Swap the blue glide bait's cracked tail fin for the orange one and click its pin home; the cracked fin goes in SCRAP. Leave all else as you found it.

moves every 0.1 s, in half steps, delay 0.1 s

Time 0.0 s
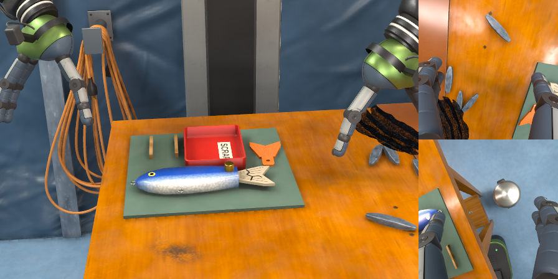C528 R433602464495590456404508526126t500425646i512574647m488574647e448553575 L564610446498598481401495485126t500575645i512426647m488426647e568549545

R500498502 L500498502
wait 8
Rt500501500i500499500m500499500 Lt500499500i500501500m500501500
R502500502t500505500i500495500m500495500 L498498504498506498500t500491500i500509500m500509500
R504500502498498500500 L495496505496514496500t500488500i500512500m500512500
R508502499498496498500t500504500i500496500m500496500 L491496507493528493500t500489500i500511500m500511500
R514502498498494498500t500504500i500496500m500496500 L487494508491540489500t500489500i500511500m500511500
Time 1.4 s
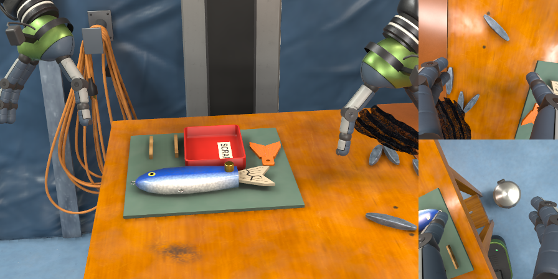C528 R434602464496589456404508525122t500430646i512569647m488569647e448553575 L563609446498598479401496490112t500565646i512436647m488436647e567549545

R518502496498492496500t500504500i500496500m500496500 L481492510486554486500t500489500i500511500m500511500
R524502495498488496500t500504500i500496500m500496500 L475490511482564484500t500489500i500511500m500511500
R526502495495486495500t500504500i500496500m500496500 L471488511480574482500t500489500i500511500m500511500
R528502495493486495500t500504500i500496500m500496500 L469486512478578480500t500489497i500511496m500511496
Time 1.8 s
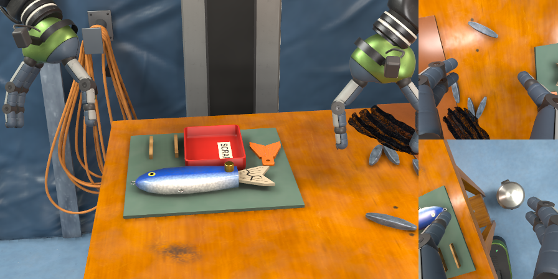C528 R437603462500589454402510520112t500435646i512564647m488564647e448553574 L560608447499596471403506523086t500552646i512449647m488449647e566549545

R530502495493486495500t500504499i500497499m500497499 L467486510477580479500t500489492i500511491m500511491
R532502494493486495500t500504499i500497499m500497499 L465488508476582481500t500488486i500513485m500513485
R533502492493484495500t500504500i500496500m500496500 L464488506476582481500t500488487i500512488m500512488
R533500492493482493500t500506500i500495500m500495500 L464490506476582481500t500494495i500501499m500501499
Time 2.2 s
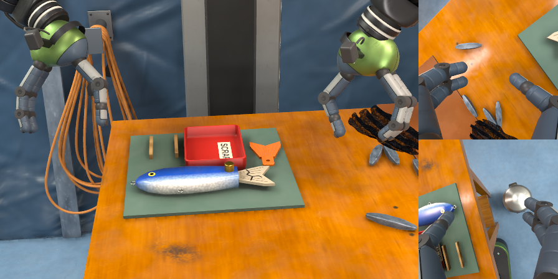C528 R442603461507587451402514511102t500440645i512559646m488559646e448553573 L554606449493591459427523564054t500537636i512466635m488466635e565549546

R535500492493482493500t500506500i500495500m500495500 L462488504477580479500t500494498i500503499m500503499
R536498494493482493500t500505500i500495500m500495500 L460490505477580479500t500499498i500501498m500501498
R536498494493482493500t500505500i500495500m500495500 L460490503477580479500t500498497i500503496m500503496
R536496494493482493500t500506500i500495500m500495500 L460492503477582479500i500502498m500502498
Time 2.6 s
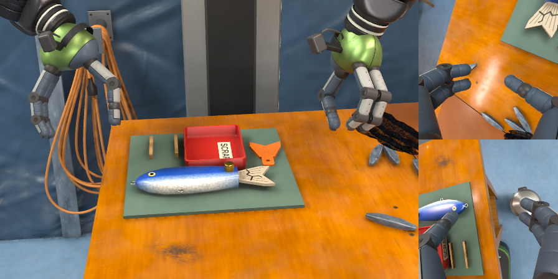C528 R449604459516584449402518499090t500446645i512553646m488553646e447552571 L547604449482586452468541586044t500531631i512470632m488470632e563550547

R536496494491482493500t500505500i500495500m500495500 L462492502477582479500t500495498i500501498m500501498
R536496496491482493500t500505500i500495500m500495500 L462494502477582479500t500499500i500502500m500502500
R536496496491482493500t500505500i500495500m500495500 L462496504477580477500i500501500m500501500
R536496494491482493500t500505500i500495500m500495500 L462498504479580476500
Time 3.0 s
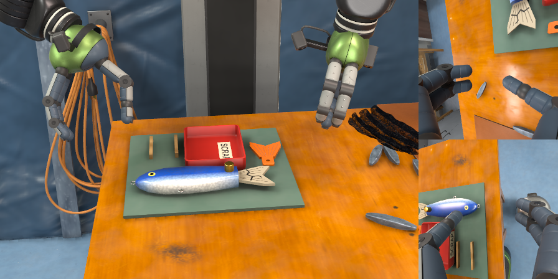C528 R455603458525581447403522488078t500453645i512547646m488547646e447552569 L540603449469583453517554583039t500528629i512471630m488471630e561550547

R536496494491482491500t500505500i500495500m500495500 L462498504479582476500
R536496496491482491500t500505500i500495500m500495500 L464498504481582474500
R534496496491484491500t500505500i500495500m500495500 L464498506483582474500
R534496496491484493500t500505500i500495500m500495500 L464500506483582474500
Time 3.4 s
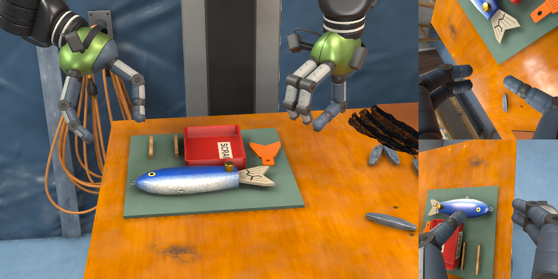C528 R462603456535576445406525476066t500459645i512542646m488542646e447551566 L533603450459582461561557556040t500529629i512472631m488472631e558550548

R532496496491484493500t500505500i500495500m500495500 L467500508485582474500
R532498498491484493500t500505500i500495500m500495500 L469502510487582473500
R532500498491484493500t500505500i500495500m500495500 L469502510487582473500
R532500498491486493500t500505500i500495500m500495500 L469504510489582473500
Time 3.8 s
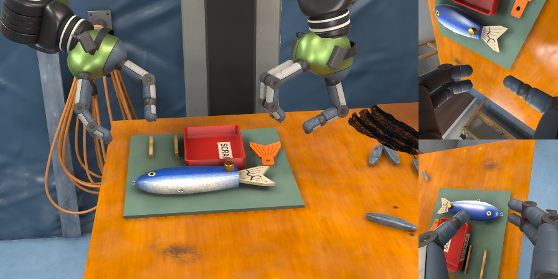C528 R468602455543572445410528466054t500465645i512536646m488536646e447551563 L527604451456586474587548513040t500529629i512472631m488472631e556550548

R532500498491486493500t500505500i500495500m500495500 L471504511489582473500
R530502498493486493500t500505500i500495500m500495500 L473504511491582473500
R530504500493486495500t500505500i500495500m500495500 L473506511493582473500
R530504498493488495500t500505500i500495500m500495500 L471506509493584473500
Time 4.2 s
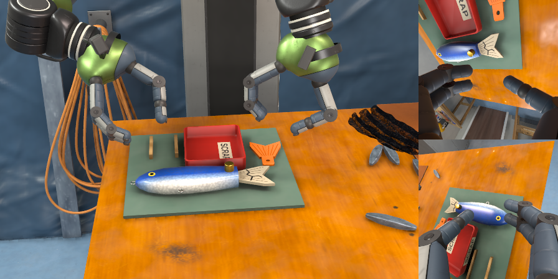C528 R473602454551567446415530457043t500471645i512530647m488530647e447550561 L522605453462592490588533465040t500529629i512472631m488472631e554549548

R528506501493488495500t500505500i500495500m500495500 L471504509493584473500
R528508501493488495500t500505500i500495500m500495500 L471504509493584473500
R529510503493488495500t500505500i500495500m500495500 L471504507493582473500
R530510502493490495500t500505500i500495500m500495500 L470506505493582475500
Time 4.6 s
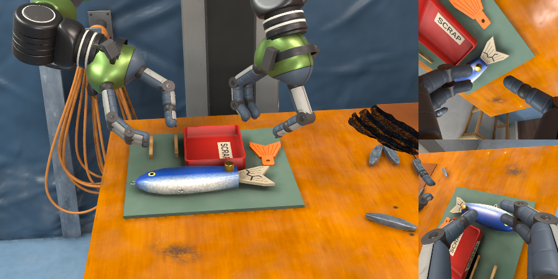C528 R478604454557563447419530449031t500477645i512525647m488525647e447549557 L517606455476597502563517425040t500529629i512472631m488472631e551549548

R529512503493490495500t500505500i500495500m500495500 L468504504493580477500
R527512503496490496500t500505500i500495500m500495500 L468504504493576479500
R523512503496492496500t500505500i500495500m500495500 L468502504494566483500
R521510504498494498500t500505500i500495500m500495500 L472504501494556487500
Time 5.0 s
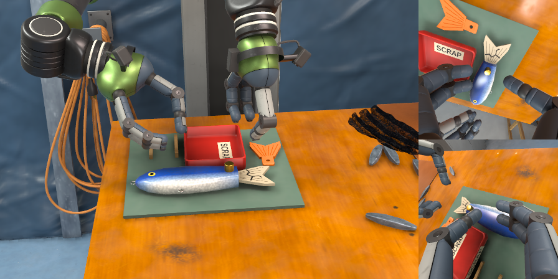C528 R483606454562559448423531444019t500483645i512519647m488519647e447548554 L512607455493600506523507403040t500529629i512472631m488472631e549549548

R515508504498496498500t500505500i500495500m500495500 L478502501495542491500
R510506503t500504500i500495500m500495500 L486500502495528495500
R506502503498498500500t500503500i500495500m500495500 L494498501498514496500
Rt500503499i500498499m500498499 L498498502
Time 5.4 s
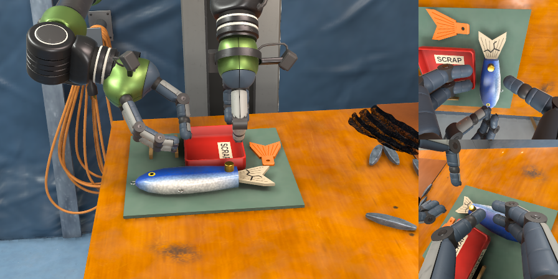C528 R486608454564558449425531441008t500488645i512513647m488513647e448547552 L509608455500600504499504400040t500529629i512472631m488472631e548549548

Rt500510496i500493497m500493497
Rt500503499i500498499m500498499
Rt500506498i500495499m500495499
Rt500508496i500492498m500492498
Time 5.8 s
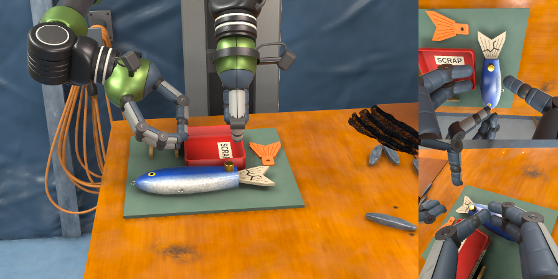C528 R486608454564558449425530441000t500494643i512508645m488508645e448547552 L508608455500600504498504400040t500529629i512472631m488472631e548549548

Rt500495502i500501502m500501502
hold
R500496504 L500498504
hold
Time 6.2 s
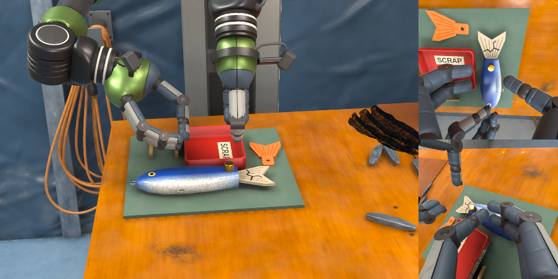C528 R486608454564558449425530441000t500491645i512508646m488508646e448547552 L508608455500600504498504400040t500529629i512472631m488472631e548549548

Ri500501500m500501500
hold
hold
R506504501502502498500 L502506502
R512512501504506496500 L502516500
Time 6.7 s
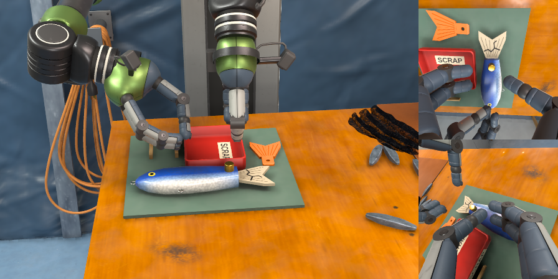C528 R486607455564558449425530441002t500490645i512509647m488509647e448547552 L508608455500600504498504400040t500529629i512472631m488472631e548549548

R524526499505512493500 L502534498
R532536496505516491500 L499548494
R536540498505516491500 L497554494498500500500
R530540498505514491500 L497550494
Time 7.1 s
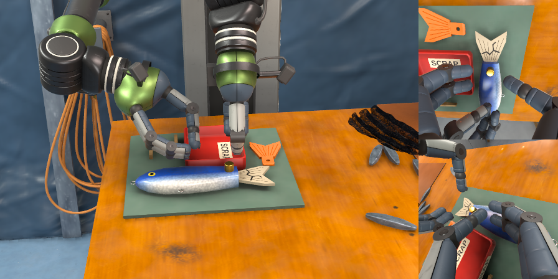C528 R490612454562557447423535447002t500490645i512509647m488509647e449547551 L508614454500600504498504400040t500529629i512472631m488472631e548548547

R520536500503510494500 L494540499
R512532501 L492528501
R504526502 L492518501
R503528506m500504502 L494510501
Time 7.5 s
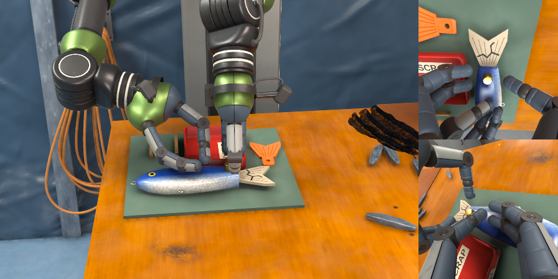C528 R493617452561555444421539452000t500490645i512509647m488505644e450545548 L507621454500600503498503400040t500529629i512472631m488472631e546548545

R505530509m500507503 L498506500
R507530511504500502500m500510505
Rm500514506
Rm500517507
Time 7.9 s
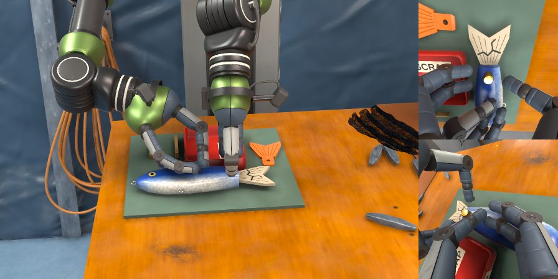C528 R492618451561555443421538452000t500489645i512509647m488499642e449543544 L506622454500600503498503400040t500529629i512472631m488472631e546547544

Rm500520508
Rm500522509
Rm500524509
Rm500527509
R510528515m500529510
Rm500531510 L504500496
Rm500533510
Rm500535510
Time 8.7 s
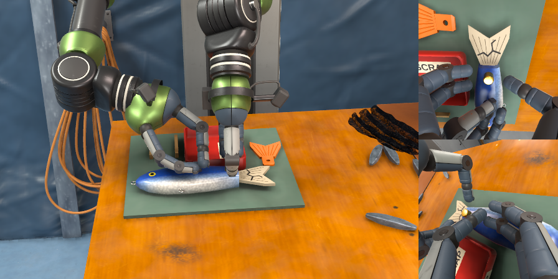C528 R492618452560556443420538452000t500489645i512509647m488499642e450543544 L506622454500600503498503400040t500529629i512472631m488472631e546547544

Rm500537510 L502502496
Rm500539511
Rm500541510
Rm500543510
Rm500545510 L502502498t500495500i500505500m500505500
Rm500546510 L500506498
Rm500546510 L496510496t500495500i500505500m500505500
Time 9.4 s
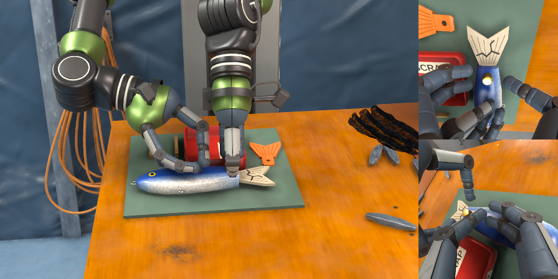C528 R492618452561555443421538452000t500489645i512509647m488501643e450543544 L506622454500600503498503400038t500528629i512473631m488473631e546547544

Rm500547509 L494512497t500495500i500505500m500505500
Rm500548509 L496510496t500495500i500505500m500505500
Rm500549509 Lt500495500i500505500m500505500
Rm500550508 Lt500495500i500505500m500505500
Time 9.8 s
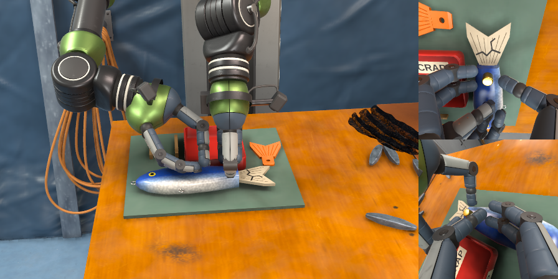C528 R493618452561555443421538452000t500489645i512509647m488502643e450543544 L505624454500600503498503400025t500521629i512479631m488479631e545546543

Rm500551508 Lt500495500i500505500m500505500
Rm500551508 L502502496t500495500i500505500m500505500
Rm500551508 Lt500495500i500505500m500505500
Rm500551508 Lt500495500i500505500m500505500
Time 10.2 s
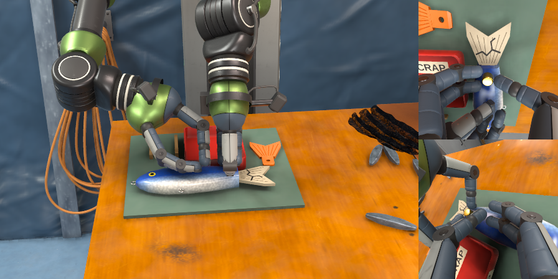C528 R493618452561555443421538452000t500489645i512509647m488503643e450543544 L505624454500600503498503400013t500515629i512485631m488485631e545546543

Lt500501500i500505500m500505500
Li500505500m500505500
Li500505500m500500499
Li500502500m500499500
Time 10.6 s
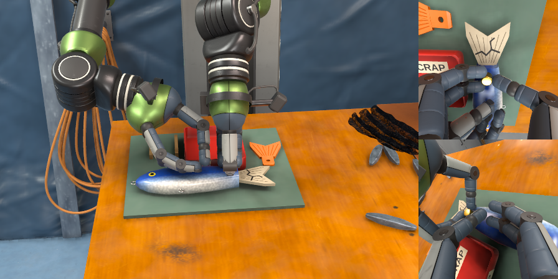C528 R493618452561555443421538452000t500489645i512509647m488503643e450543544 L505624454500600503498503400007t500514630i512490631m488490631e545546543

Lt500497499i500500499m500502499
Lt500494497i500501498m500504498
L500504496t500496498i500501499m500503499
L499506494i500502499m500503499
L499506492t500496498m500504498
hold
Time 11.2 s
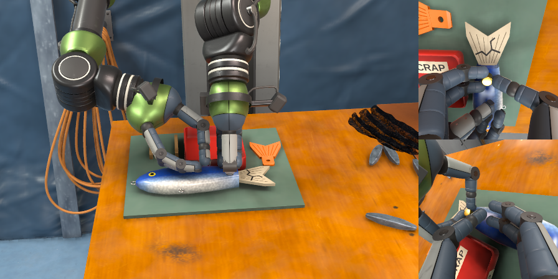C528 R493618452561555443421538452000t500489645i512509647m488503643e450543544 L505624453500600503498503400005t500513629i512492630m488490630e545546543

Li500503498m500505498
Lt500496498i500504498
hold
Lt500495497i500505498m500506497
Lt500490493i500509495m500510494
Lt500485490i500513493m500514492
L499504494t500485490m500514492
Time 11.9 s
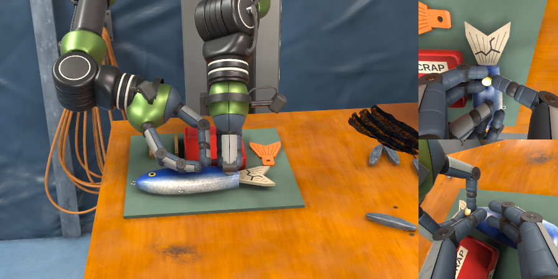C528 R493618452561555443421538452000t500489645i512509647m488504643e450543544 L505624453500600503498503400004t500512628i512492630m488490630e545546542

hold
L499502494
L499500494
L499496494
L499492494
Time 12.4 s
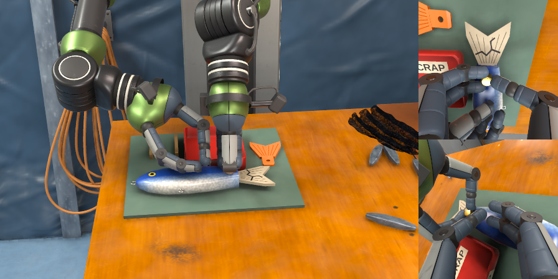C528 R493618452561555443421538452000t500489645i512509647m488504643e450543544 L505624453500600503498503400003t500511628i512492630m488490630e544546542

L499488494
L499484494t500486491i500513491m500516490
L499482494
L499482494
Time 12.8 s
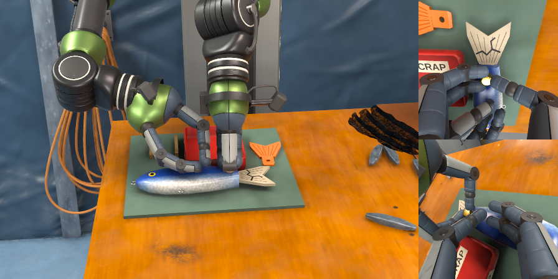C528 R493618452561555443421538452000t500489645i512509647m488503643e450544545 L505623454500600504498504400003t500511628i512492631m488490631e545546543

L499486494
L499482494
hold
hold
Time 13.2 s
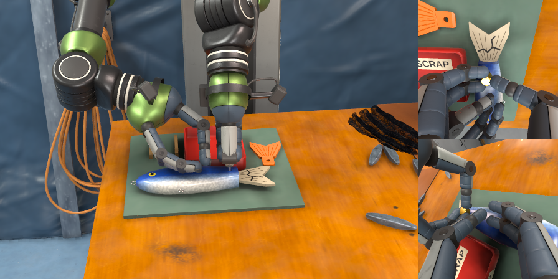C528 R493618452561555443421538452000t500489645i512509647m488504643e450543544 L505620454500600503498503400003t500511628i512492630m488490631e545546543

hold
L503502494t500487492i500509496m500517489
L504500496i500505500m500518488
L504496498m500519487
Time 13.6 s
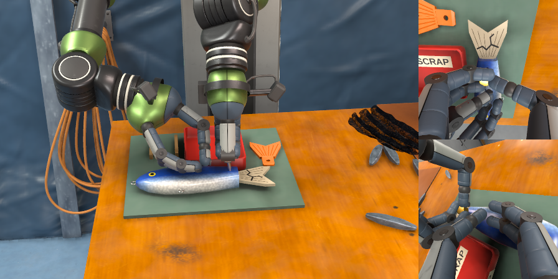C528 R493618452561555443421538452000t500489645i512509647m488504643e450543544 L505619453500600503498503400000t500509627i512499626m488490631e545547543

L504494498
L504494498
L502496498t500486490i500506497m500516490
hold
